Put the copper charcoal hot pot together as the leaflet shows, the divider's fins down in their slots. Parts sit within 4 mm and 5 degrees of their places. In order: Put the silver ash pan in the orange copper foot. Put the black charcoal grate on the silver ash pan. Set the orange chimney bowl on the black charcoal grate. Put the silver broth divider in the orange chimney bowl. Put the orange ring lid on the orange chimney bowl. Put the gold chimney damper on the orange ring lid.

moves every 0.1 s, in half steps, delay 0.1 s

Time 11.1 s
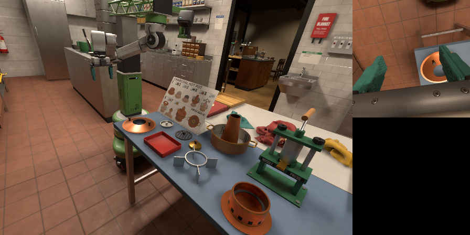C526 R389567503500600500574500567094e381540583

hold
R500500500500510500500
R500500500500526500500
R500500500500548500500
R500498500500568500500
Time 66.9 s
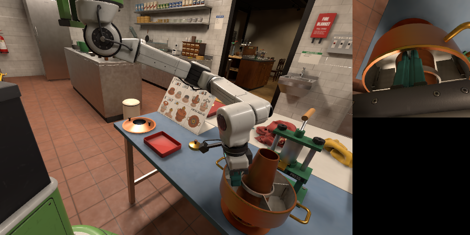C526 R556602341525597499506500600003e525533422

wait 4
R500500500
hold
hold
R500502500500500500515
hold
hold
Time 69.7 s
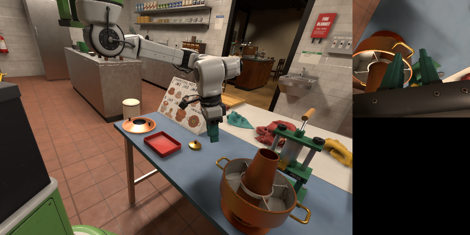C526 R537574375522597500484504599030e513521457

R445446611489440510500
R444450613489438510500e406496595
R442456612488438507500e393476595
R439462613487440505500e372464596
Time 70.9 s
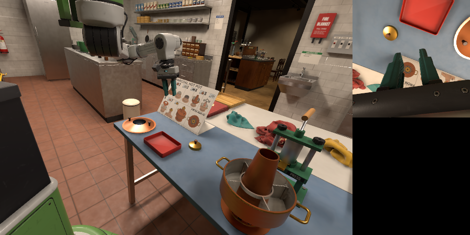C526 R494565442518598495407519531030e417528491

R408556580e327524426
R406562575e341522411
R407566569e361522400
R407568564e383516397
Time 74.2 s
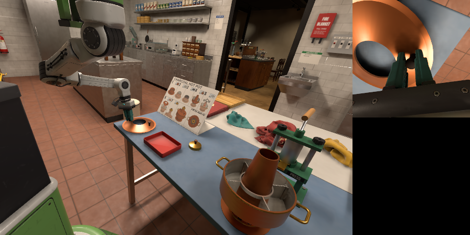C526 R434626483517598495406518530018e362546436

hold
hold
R503484499
R506470496
R523460484
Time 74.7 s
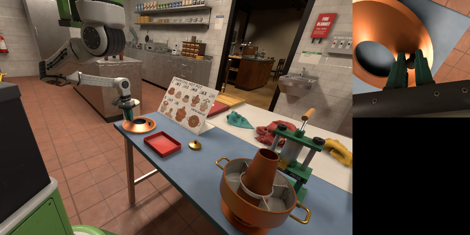C526 R434623483516599495406517530018e361545437

R543456470
R563448457499504497500e508494524
R575442449499506497500e516494536
R581440446499508497500
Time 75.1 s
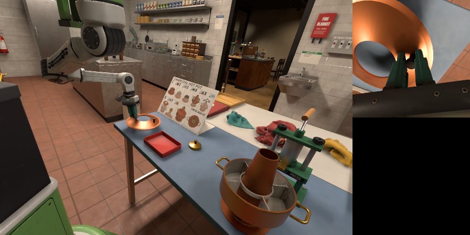C526 R446613475516599495407517532018e363544442

R582440444499508497500
R580440443498510499500
R580438443498510499500
R581440441499512497500
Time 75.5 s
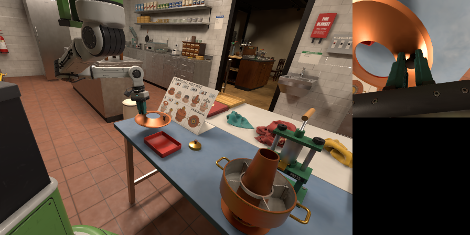C526 R463601463516599493409517538018e372546454

R579440440499512497500
R579440440499512497500
R581442441499512497500e606508580
R580442439498512499500e619504579
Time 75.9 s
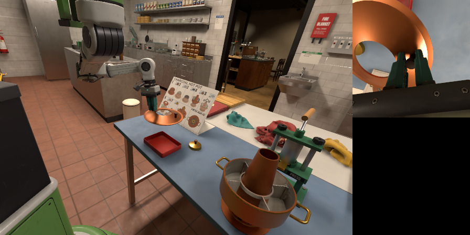C526 R479589451516598492413517546018e391548471

R579444438498512499500e631480583
R579444436499512497500e639460580
R578444435499512497500e646454565
R577446432499512497500e650442552
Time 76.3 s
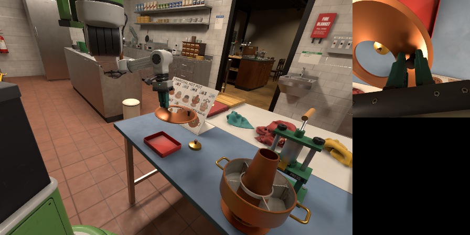C526 R496577437515598491417517553018e421542487

R578450431498510499500e654444536
R578452429498510499500e655456514
R576452425499512497500e651468495
R575456423499512497500e644470482
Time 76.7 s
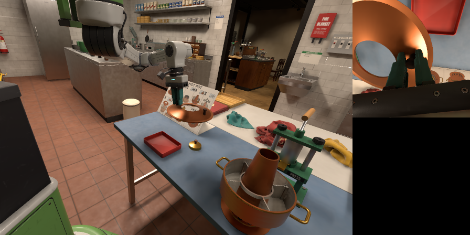C526 R510568425514599490420517558018e446533491

R574460420499512497500
R572464419499512497500
R569468416498512499500
R568474413498510499500
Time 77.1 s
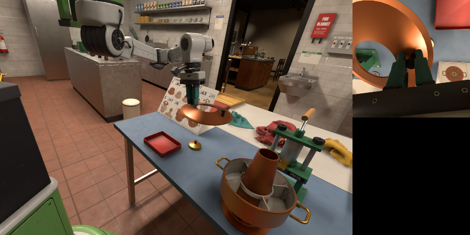C526 R525560408513599489426517565018e476527485

R568478408499510497500
R566484408499512497500e595478430
R565488407499512497500e586480428
R563494406499508497500e579482423
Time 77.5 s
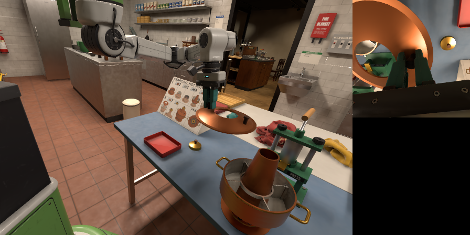C526 R540557386511599488432517571018e504520467

R562498403499506497500e573488417
R560502402e566492414
R558504406496504498500e556490416
R552508414e545490424
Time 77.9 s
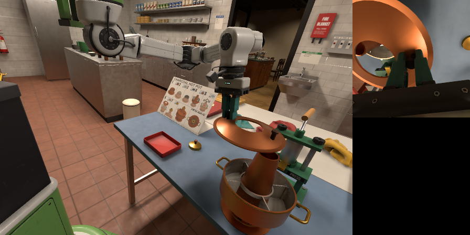C526 R553557366511599487434517573018e518518448

R546508427499500497500
R535510446
R523510467
R511506487
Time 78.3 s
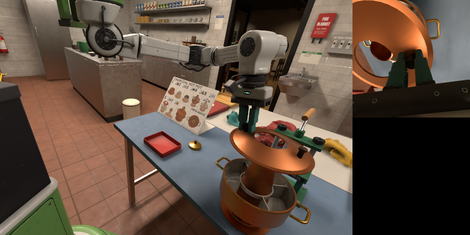C526 R560559353511599487434517573018e524517436

R504502497
hold
hold
R500496500496500498500
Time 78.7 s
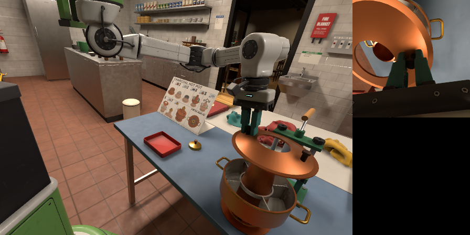C526 R561560353512599487434517573018e524517436

hold
hold
R500518500
R500540500
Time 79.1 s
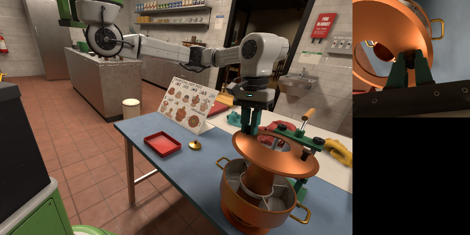C526 R561561353512598486434518573018e524518436

R500564500
R500576500e490540502
R500584500e488544501
R500582500e488542501
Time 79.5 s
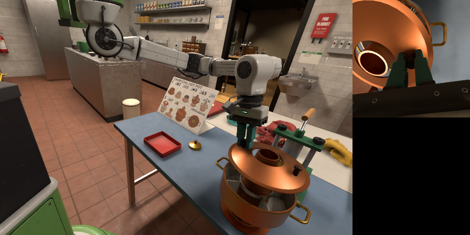C526 R561577353512598486434518573018e522527437

R500570500
R500552500
R498534499
R500524500
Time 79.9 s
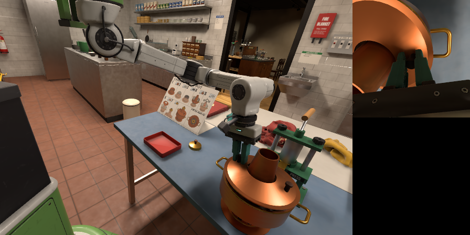C526 R561589353512598486434518573018e520534436

R500510500
hold
hold
R500500500500500500511
hold
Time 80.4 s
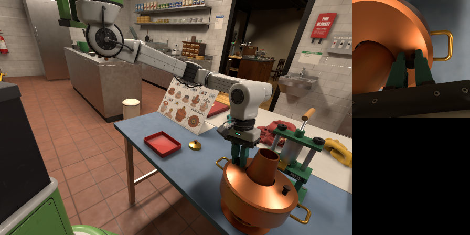C526 R561591353512598486434518573018e520535436

hold
hold
hold
hold
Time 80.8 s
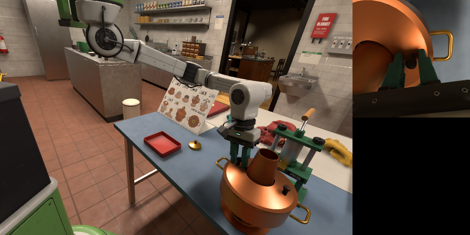C526 R561591353512598486434518573029e520535436

hold
hold
R497482501500500500512
R494464508
R488456530
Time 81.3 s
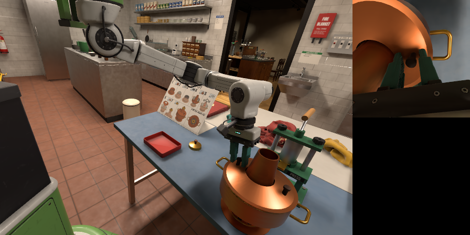C526 R560587354512598486434518573029e520533437

R483460554e481480553
R475464585503500504500e469478574
R467472606506500505500e458480584
R462494617508500506500e446494585
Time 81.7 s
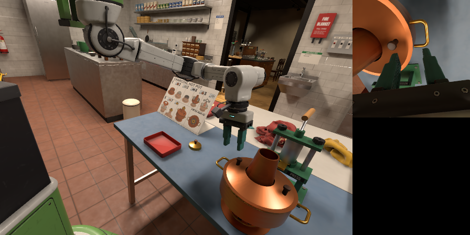C526 R555580370511599488434516573041e514529451

R461518619509500509500e439502582
R462542617511500510500e434514573
R463558611511500510500e435518562
R465568605511500510500e434522555
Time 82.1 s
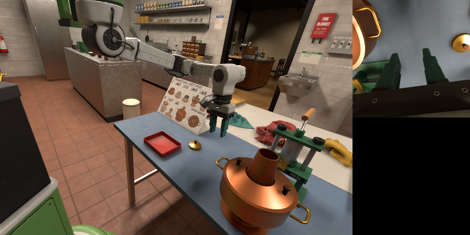C526 R547587394505600495433507574041e500531467

R467572602509500509500e435520549
R470574601506500505500e429520546
R470574599e424522543
R471570593501498503500e425524537
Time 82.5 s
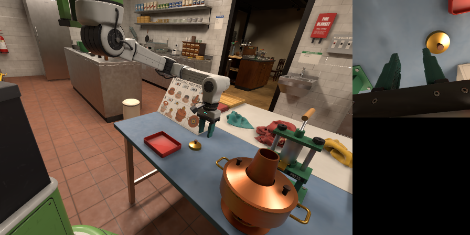C526 R541603415501600499433501575041e485536477

R476564584e433520530
R481552562
R488538539
R494520517
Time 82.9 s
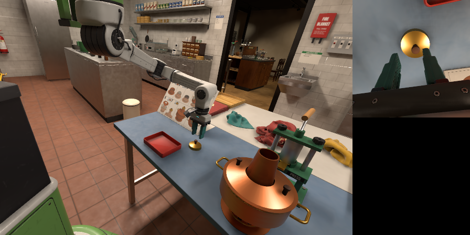C526 R537614429500600499433501574041e474540481

hold
hold
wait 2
R502510501
R503524499503502499500
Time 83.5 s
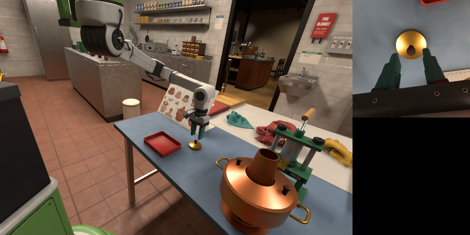C526 R537615430500600499433500574041e474541481

R501534498
R500536500500500500482
R499530502
R500522500
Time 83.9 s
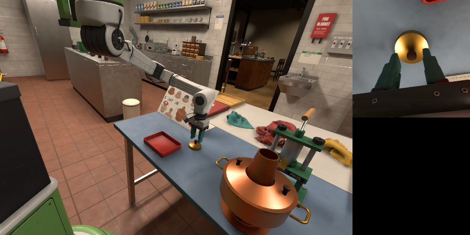C526 R537622430500600500433500574041e474544479

R501512498
hold
hold
R500498500500500500473
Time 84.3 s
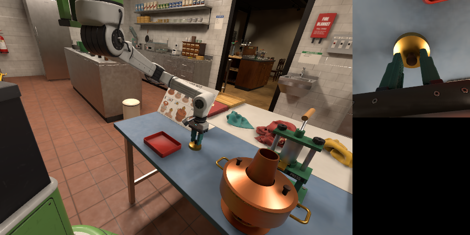C526 R537624429500600500433500574023e474545479

Re503492504
hold
hold
hold
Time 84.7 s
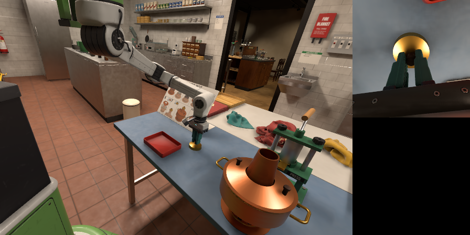C526 R537624430500600500433500574017e474544479

hold
R502482496
R505462489
R518438467
R532422447e555468487
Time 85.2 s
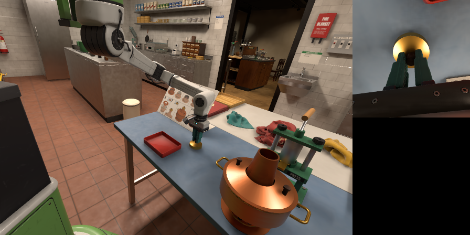C526 R538619428500600500433500574017e477542479

R541408433e573460477
R543404429e576458470
R543402428e575458465
R545402429e575454458
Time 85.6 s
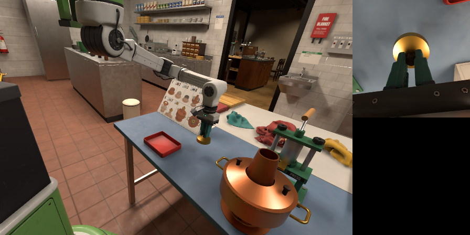C526 R546600414500600500433500574017e492533473

R545402429e576450452
R546402427
R544404426
R545406424
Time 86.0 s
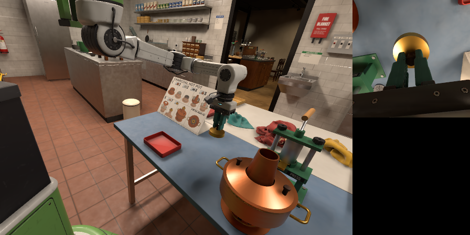C526 R556580399500600500433500574017e507523463

R543412419e564444431
R542418412
R539432401
R536448388
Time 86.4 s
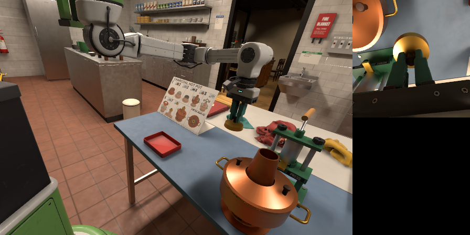C526 R565562381500600500433500574017e520513446

R528466381e548470394
R522480375
R518490380
R516498388
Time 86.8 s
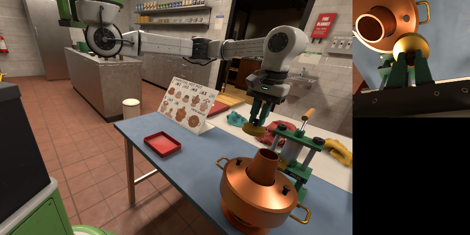C526 R570555356500600500433500574017e529508423

R513502417
R508506446
R505504476
hold
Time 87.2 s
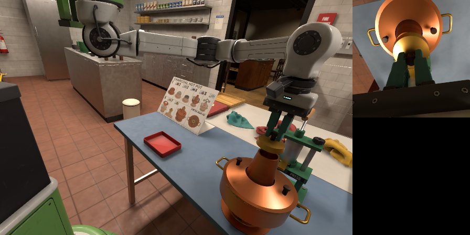C526 R572556340500600500433500574017e531508410

hold
hold
R499510502e499498506
R498522504
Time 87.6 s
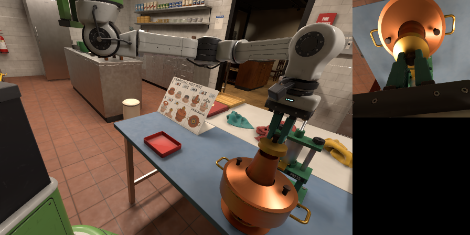C526 R572557340500600500433500574017e531508411

R498530504
R499532502
R500530500
R500520500
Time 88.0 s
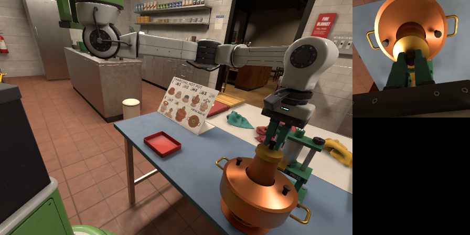C526 R572563340500600500433500574017e531512411

R500510500
hold
hold
R500500500
hold
hold
hold
R500500500500500500523
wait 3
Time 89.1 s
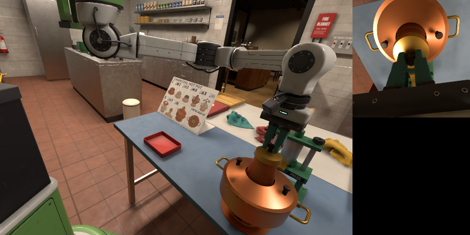C526 R572564340500600500433500574017e531512411

hold
hold
hold
hold
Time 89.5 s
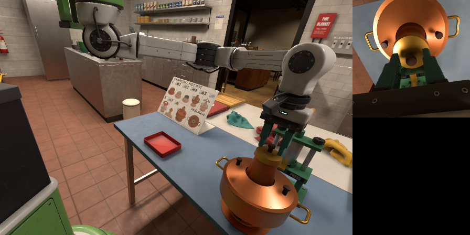C526 R572565340500600500433500574040e531512411

R500494500500500500540
R499482502500500500540
R499466502500500500540
R500446500500500500540
R498430499500500500540
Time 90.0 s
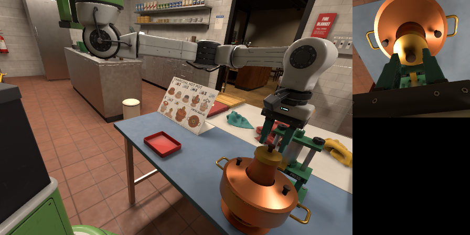C526 R572560341500600500433500574040e531509411

R498422499500500500540
R500430500500500500540e502454492
R500448500500500500540
R500468500500500500538
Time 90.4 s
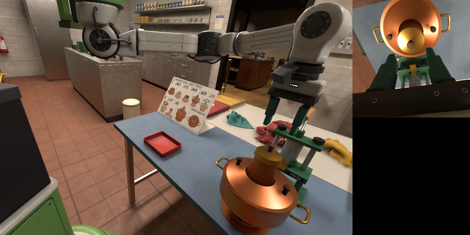C526 R572545341500600500433500574061e531501411

R500486500
hold
R498500499
hold
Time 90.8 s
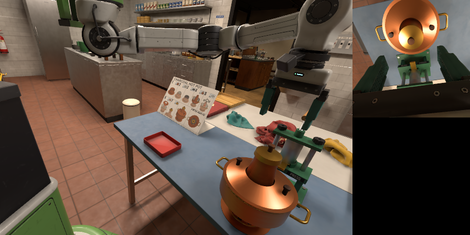C526 R572542341500600500433500574094e531500410

hold
hold
hold
hold
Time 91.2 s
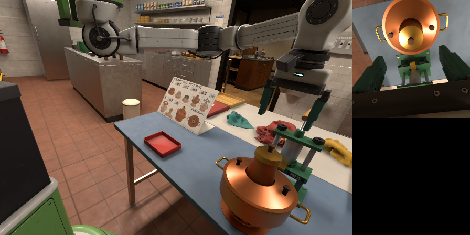C526 R572542341500600500433500574094e531500410

hold
hold
hold
hold
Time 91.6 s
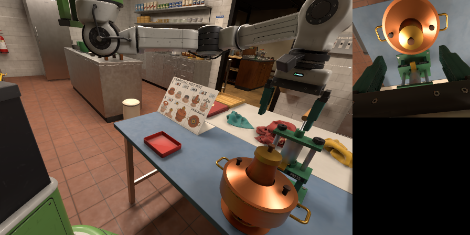C526 R572542341500600500433500574094e531500410

done
